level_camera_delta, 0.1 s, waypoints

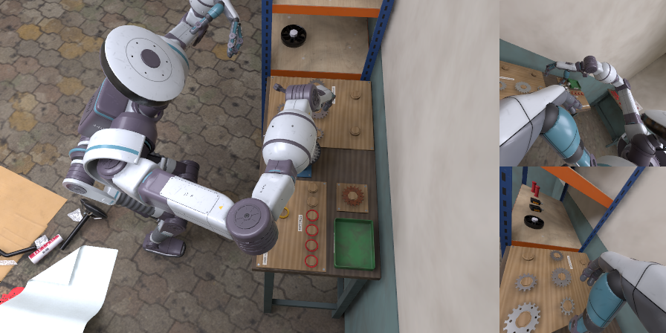R 195 1374 954, -1 100 0, 70 1 71, 79, tips 22 8 153, 34 108 155, 9 108 154. L -149 1190 1128, -52 32 -79, -86 -20 48, 119, tips 21 14 152, 30 -130 154, 6 -130 154. Base. Camera 2341, -2 88 48, 100 2 0

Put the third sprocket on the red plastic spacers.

R524565570501492499499t500500500i500500500m500500500 L500500500500500500500t500500500i500500500m500500500 B500500500
